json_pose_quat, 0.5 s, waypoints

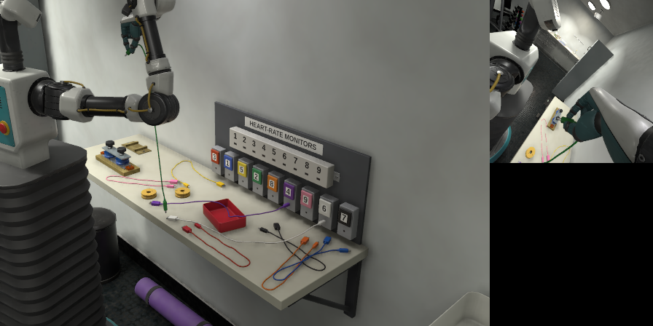R 209 -299 1479, 8 25 -96, 20 94 26, 0, tips 16 36 124, 16 56 125, 6 45 63, -10 43 56, -22 42 51. Base. Camera -1048 -1478 1829, 79 47 -41, 52 -86 1
{"arm": {"position": [0.209, -0.299, 1.479], "rotation": [0.027, 0.102, 0.986, 0.131], "gripper": 0.000, "thumb": [0.016, 0.036, 0.124], "index": [0.016, 0.056, 0.125], "middle": [0.006, 0.045, 0.063], "ring": [-0.010, 0.043, 0.056], "little": [-0.022, 0.042, 0.051]}, "base": [0.000, 0.000, 0.000]}

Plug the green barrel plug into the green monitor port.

{"arm": {"thumb": [0.019, 0.067, 0.109], "index": [0.022, 0.028, 0.110], "little": [-0.021, 0.042, 0.051]}, "base": [0.000, 0.000, -0.001]}
